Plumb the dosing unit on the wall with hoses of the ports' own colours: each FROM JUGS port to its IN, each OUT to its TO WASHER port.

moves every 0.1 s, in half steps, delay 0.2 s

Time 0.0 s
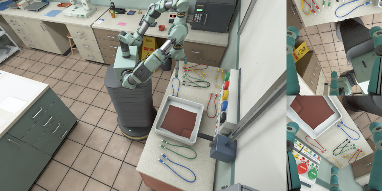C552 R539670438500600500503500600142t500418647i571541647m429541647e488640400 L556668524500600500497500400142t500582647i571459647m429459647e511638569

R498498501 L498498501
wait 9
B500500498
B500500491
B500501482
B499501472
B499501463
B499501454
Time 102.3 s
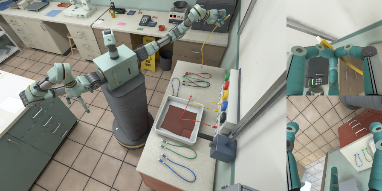C552 R398672379500600500600500506142t500418647i571541647m429541647e338649373 L632643521590539519501542409003t500510633i508495629m493494634e558675547

hold
L496496501
hold
hold
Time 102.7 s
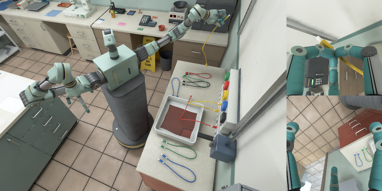C552 R398672379500600500600500506142t500418647i571541647m429541647e338649373 L632643521590539519501542409003t500510633i508495629m493494634e558675547

hold
hold
hold
hold
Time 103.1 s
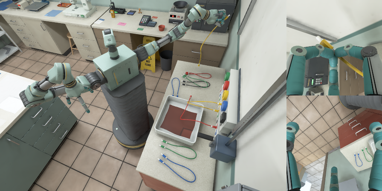C552 R398672379500600500600500506142t500418647i571541647m429541647e338649373 L632643521590539519501542409003t500510633i508495629m493494634e558675547

hold
hold
hold
hold
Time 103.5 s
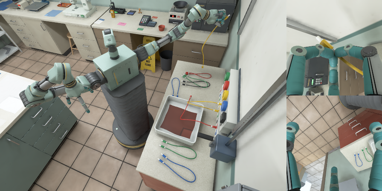C552 R398672379500600500600500506142t500418647i571541647m429541647e338649373 L632643521590539519501542409003t500510633i508495629m493494634e558675547

hold
hold
hold
hold
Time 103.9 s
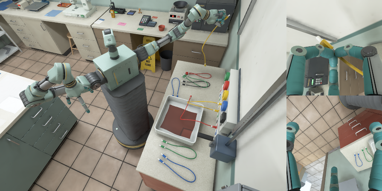C552 R398672379500600500600500506142t500418647i571541647m429541647e338649373 L632643521590539519501542409003t500510633i508495629m493494634e558675547

hold
hold
hold
hold
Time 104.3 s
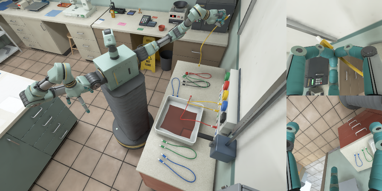C552 R398672379500600500600500506142t500418647i571541647m429541647e338649373 L632643521590539519501542409003t500510633i508495629m493494634e558675547

hold
hold
hold
hold
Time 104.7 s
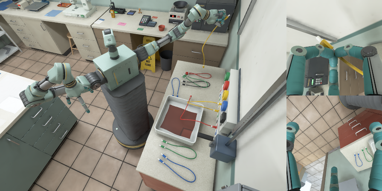C552 R398672379500600500600500506142t500418647i571541647m429541647e338649373 L632643521590539519501542409003t500510633i508495629m493494634e558675547

hold
hold
hold
hold
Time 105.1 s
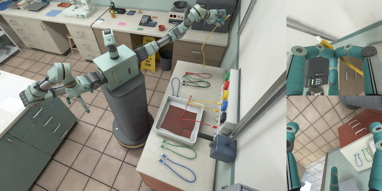C552 R398672379500600500600500506142t500418647i571541647m429541647e338649373 L632643521590539519501542409003t500510633i508495629m493494634e558675547

hold
hold
hold
hold
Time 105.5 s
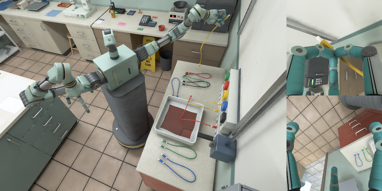C552 R398672379500600500600500506142t500418647i571541647m429541647e338649373 L632643521590539519501542409003t500510633i508495629m493494634e558675547

hold
hold
hold
hold
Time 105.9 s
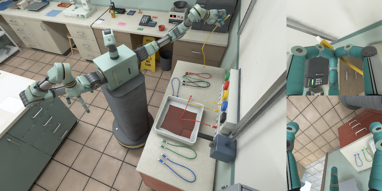C552 R398672379500600500600500506142t500418647i571541647m429541647e338649373 L632643521590539519501542409003t500510633i508495629m493494634e558675547

hold
hold
hold
hold
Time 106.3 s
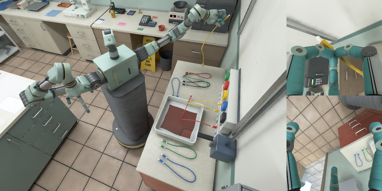C552 R398672379500600500600500506142t500418647i571541647m429541647e338649373 L632643521590539519501542409003t500510633i508495629m493494634e558675547

hold
B503496501
B509485502
B518472505
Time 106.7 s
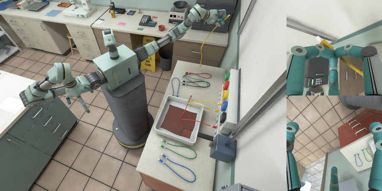C552 R398672379500600500600500506142t500418647i571541647m429541647e338649373 L632643521590539519501542409003t500510633i508495629m493494634e558675547

B526461507
B531453508
B533449508
B532451508
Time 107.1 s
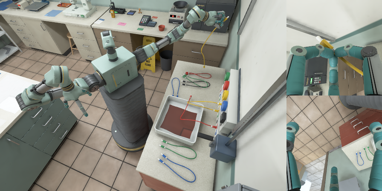C552 R396671369500600499600500507142t500418647i571541647m429541647e335650361 L628643515590539520502541409003t500510633i508495629m493494634e554675537

B528458507
B522467505
B514480503
hold
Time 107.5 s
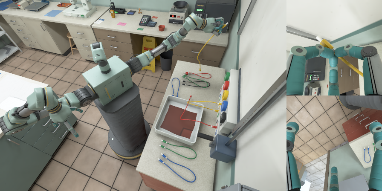C552 R389673341501600501600499509142t500418647i571541647m429541647e331649336 L618642491590539522504542410003t500510633i508495629m493494634e545675518

hold
hold
hold
hold
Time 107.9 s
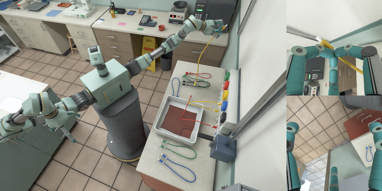C552 R389672337500600500600500510142t500418647i571541647m429541647e330649329 L617643489589539523505542409003t500510633i508495629m493494634e543676513

hold
hold
Lm507506495
hold
